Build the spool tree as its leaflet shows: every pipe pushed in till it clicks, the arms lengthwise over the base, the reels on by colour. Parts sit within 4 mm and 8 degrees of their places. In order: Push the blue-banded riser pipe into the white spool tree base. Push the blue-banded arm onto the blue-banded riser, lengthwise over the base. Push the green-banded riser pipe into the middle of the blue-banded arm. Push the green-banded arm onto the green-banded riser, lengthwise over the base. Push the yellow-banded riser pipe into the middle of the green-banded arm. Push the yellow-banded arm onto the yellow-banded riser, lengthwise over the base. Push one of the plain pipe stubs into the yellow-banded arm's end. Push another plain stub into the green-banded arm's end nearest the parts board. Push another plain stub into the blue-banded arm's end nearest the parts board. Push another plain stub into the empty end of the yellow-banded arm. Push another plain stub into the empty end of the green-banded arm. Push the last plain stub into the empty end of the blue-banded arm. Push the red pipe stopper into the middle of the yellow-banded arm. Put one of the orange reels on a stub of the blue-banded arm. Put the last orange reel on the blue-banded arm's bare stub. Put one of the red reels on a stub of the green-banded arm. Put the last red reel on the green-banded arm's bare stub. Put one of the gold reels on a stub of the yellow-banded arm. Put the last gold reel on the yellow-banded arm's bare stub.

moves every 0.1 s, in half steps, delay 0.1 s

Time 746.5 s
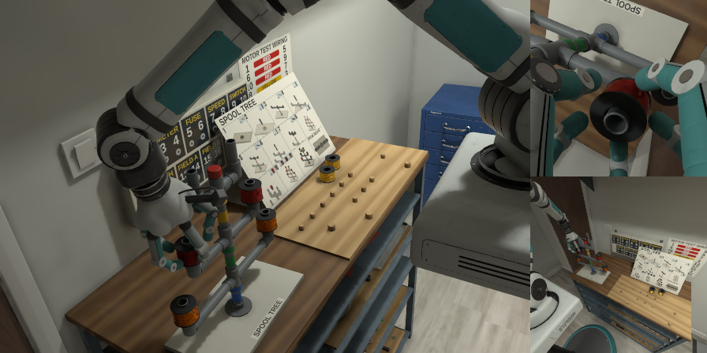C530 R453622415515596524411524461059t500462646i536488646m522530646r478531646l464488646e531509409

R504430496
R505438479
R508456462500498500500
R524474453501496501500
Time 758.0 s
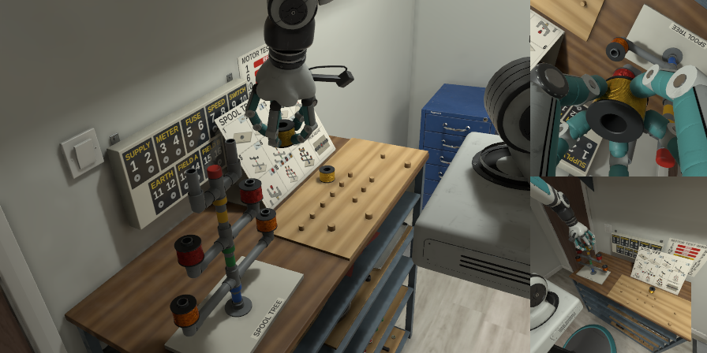C530 R495587445489595529414505449042t500471646i528491646m517524646r483523646l471490646e593484415

R418466434497510500500
R415470439499508501500
R414472444499508501500
R414472447499508501500
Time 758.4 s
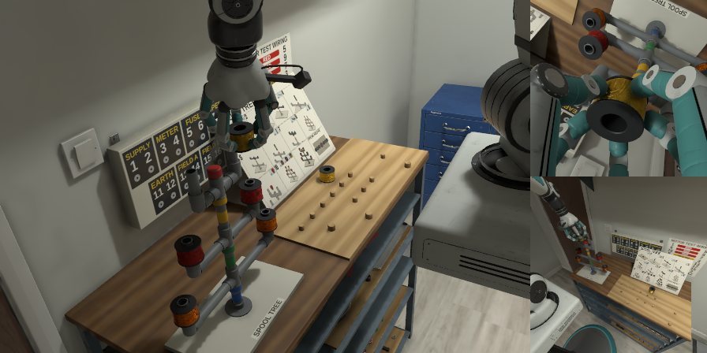C530 R476581431491595529410505456043t500471646i528491646m517524646r483523646l471490646e578485415

R417474449499506501500
R424476454500506500500
R440480463
R460486475500502503500
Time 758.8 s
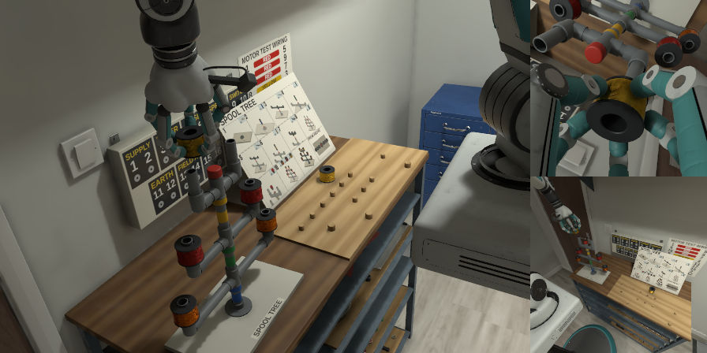C530 R459576421493595530409506460043t500471646i528491646m517524646r483523646l471490646e562490412

R479490487
hold
hold
Ri486506494r508488494l513504495
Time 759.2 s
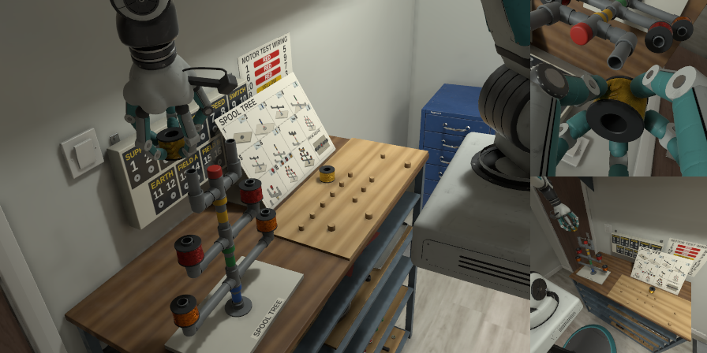C530 R456575419492595530408505460043t500471646i528491646m517524646r483523646l471490646e560490411

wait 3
R507498502
R508498503
R506496503
hold
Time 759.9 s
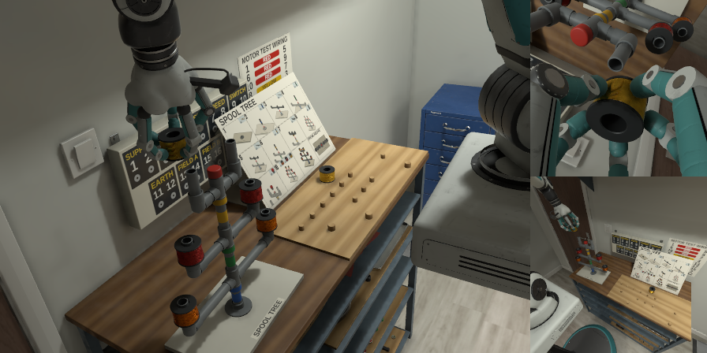C530 R456575419492595530408505460043t500471646i528491646m517524646r483523646l471490646e560490411

hold
R508506509497500497500
R514516517494500497500
R516528526493500498500
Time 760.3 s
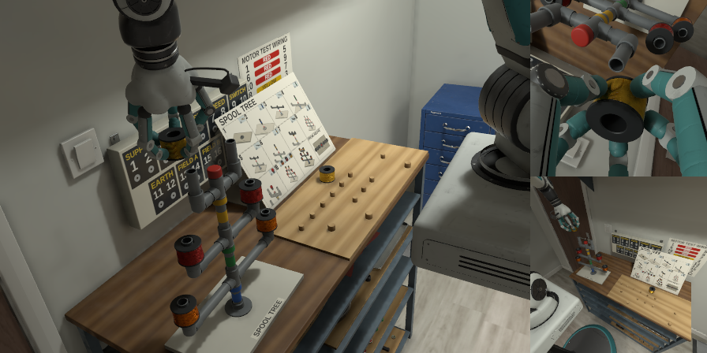C530 R457577420493596528408505460043t500471646i528491646m517524646r483523646l471490646e560490412

R516536526493500498500
R512534516
R507530504
R504522499i486505493r509488494l513505495
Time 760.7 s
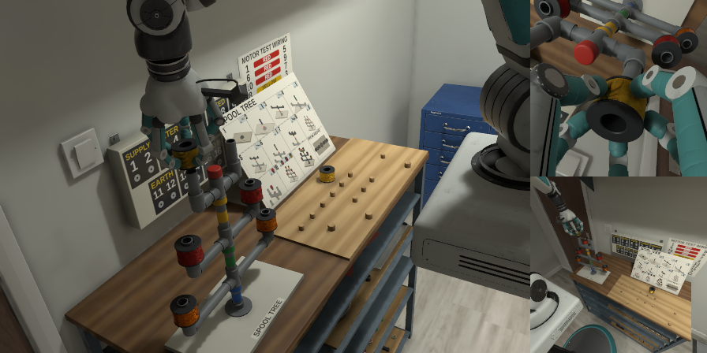C530 R459585424494597525408505460043t500471646i528491646m517524646r483523646l471490646e559491413

R504514499
R504504502
hold
hold
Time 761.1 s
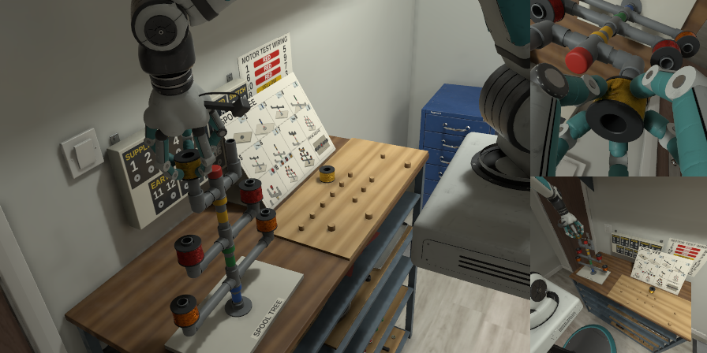C530 R459588424494597525408505460043t500471646i528491646m517524646r483523646l470491646e559491413

hold
R503512500
R503526500
R504532502
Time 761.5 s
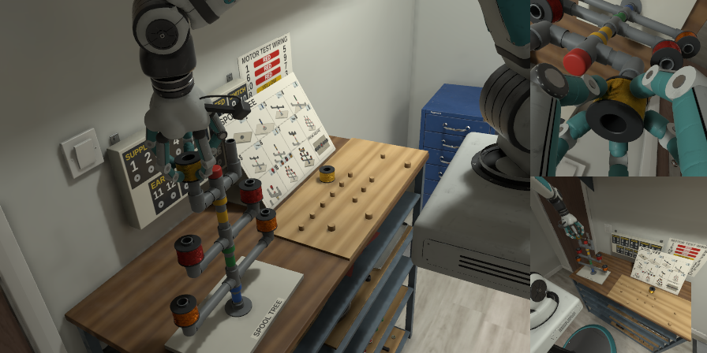C530 R459591424494597525408505460043t500471646i528491646m517524646r483523646l470491646e557491413

R504532502
R504526502
R503514500
hold
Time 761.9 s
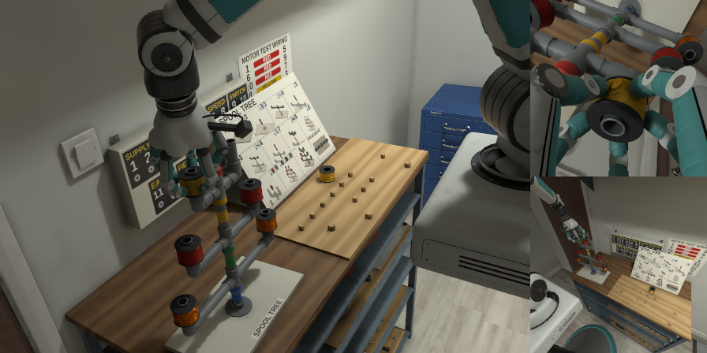C530 R459597424494597525408505460043t500471646i528491646m517524646r483523646l471491646e555492413

R506500500
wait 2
Rt500507497i490504495m493491496r507491496l510503496
Rt500502499i496501499m498497499r503497499l504501499
Rt500499500i501500500m500501500r499500500l499500500
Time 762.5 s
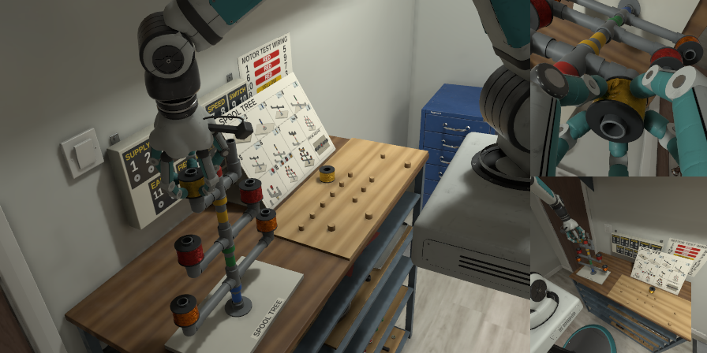C530 R459597424494597525408505460043t500470646i528491646m517524646r483524647l470491646e555492413

Rr499500500
Rt500499500m500501500r499501500l499500500
Rt500499500i501500500m501500500
Rt500497500i503499500m502502500r499502500l497499500
Rt500497500i504499500m503503500r498503500
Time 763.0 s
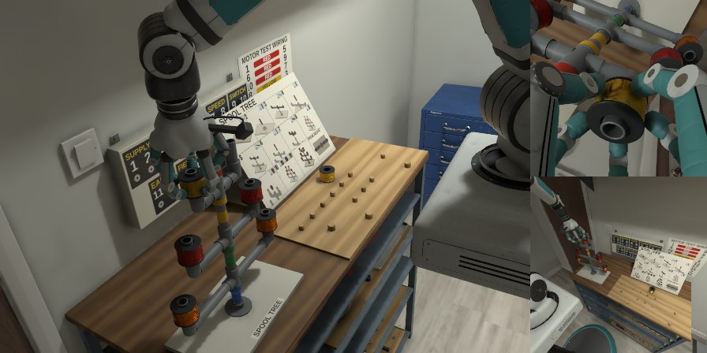C530 R459597424494597525408505460049t500467646i531490646m519527647r481526647l468490646e555492413

hold
Ri501499500r499501500l500499500
Rt500499500i501499500r499502500
Rt500499500l500499500
Rt500499500i501500500
hold
Rt500499500i501500500
R503496500t500498500i502499500m501501500r499501499l498500500
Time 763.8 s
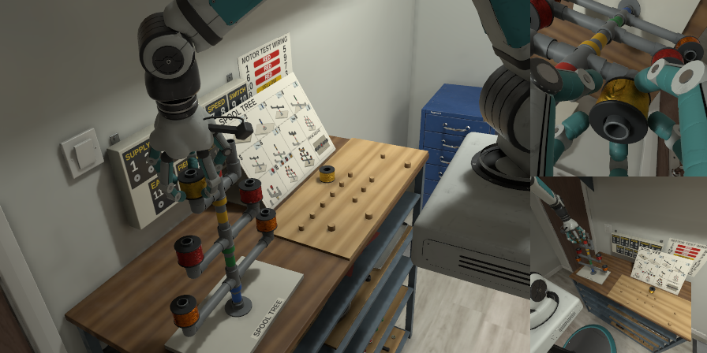C530 R459597424494597525408505460055t500465646i534489646m521529647r479529647l466489646e555492413

R504484502t500495500i504498500m503503500r498503499l496499500
R504468502r498503500l496499500
R507452502i503499500
R513444505
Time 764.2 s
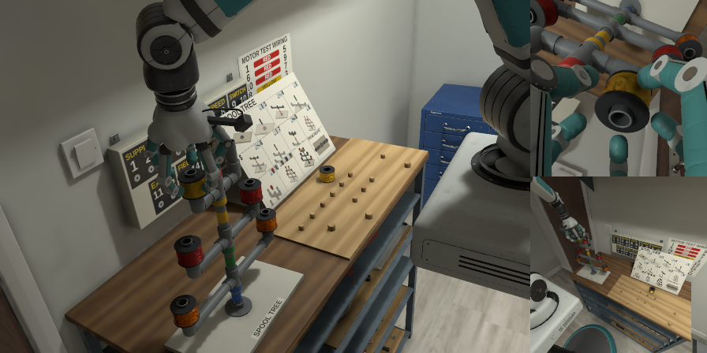C530 R460591424494597525409505460063t500460646i537488646m523532647r477532647l463488646e558491413

R532458508500502500500m500501500
R555480514497504500500
R579498522496504501500
R595510531494506500500
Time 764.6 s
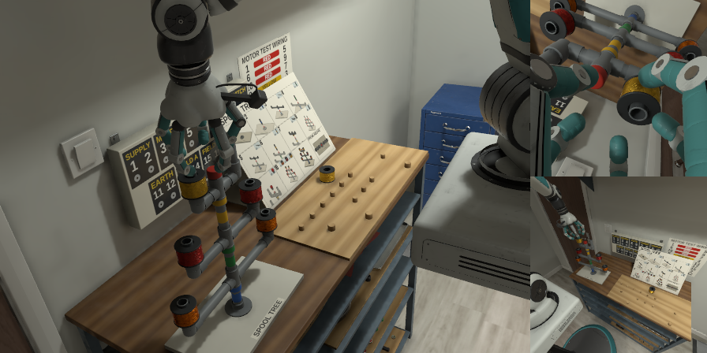C530 R470586427494597523408503462064t500460646i538487646m523532647r477532647l462488646e569487414

R601520540494508500500
R596526550492508500500
R585532561490508501500
R571538573490510501500
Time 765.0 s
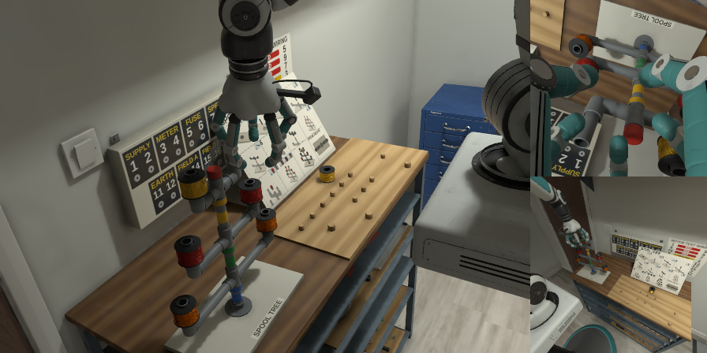C530 R491592438494598518406500467064t500460646i538487646m523532647r477532647l462488646e584485416

R560544581492510500500
R551546586492512500500
R543546589490512501500
R535548593490512501500
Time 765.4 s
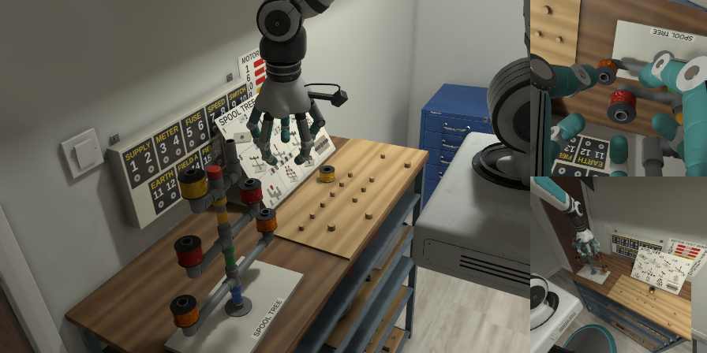C530 R503604458495599509403497476064t500460646i538487646m523532647r477532647l462488646e584485418

R530550596490512501500
R527550596490512501500
R527548596490512501500
R527548596490512501500
